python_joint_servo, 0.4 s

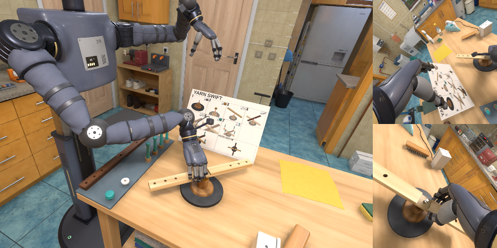R joints 43 2 -56 70 -1 -93 92, 607 -39 102, 4 5 -100, 73 -68 0, 32, tips 15 22 124, 21 69 126, 3 69 125, -12 69 121, -28 65 109. L joints 89 64 -57 122 76 -97 53, 477 263 479, 0 0 -100, -100 0 0, 96, tips 15 12 123, 21 -106 124, 4 -106 125, -13 -107 122, -28 -104 102. Torso joints 883. Base. Camera 752 -606 648, -31 81 -50, 91 40 8
right.servo_j([0.756, 0.033, -0.983, 1.213, -0.024, -1.623, 1.606])
right.gripper.move(0.032)
right.move_thumb(0.015, 0.022, 0.124)
right.move_index(0.021, 0.069, 0.126)
right.move_middle(0.003, 0.069, 0.125)
right.move_ring(-0.012, 0.069, 0.121)
right.move_little(-0.028, 0.065, 0.109)
left.servo_j([1.561, 1.109, -0.999, 2.135, 1.321, -1.691, 0.930])
left.gripper.move(0.096)
left.move_thumb(0.015, 0.012, 0.123)
left.move_index(0.021, -0.106, 0.124)
left.move_middle(0.004, -0.106, 0.125)
left.move_ring(-0.013, -0.107, 0.122)
left.move_little(-0.028, -0.104, 0.102)
torso.move(0.883)
base.move(0.000, 0.000, 0.000)

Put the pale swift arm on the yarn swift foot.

right.servo_j([0.755, 0.035, -0.983, 1.217, -0.024, -1.624, 1.606])
right.gripper.move(0.045)
right.move_thumb(0.015, 0.014, 0.124)
right.move_index(0.021, 0.078, 0.126)
right.move_middle(0.003, 0.078, 0.125)
right.move_ring(-0.012, 0.078, 0.121)
right.move_little(-0.028, 0.079, 0.109)
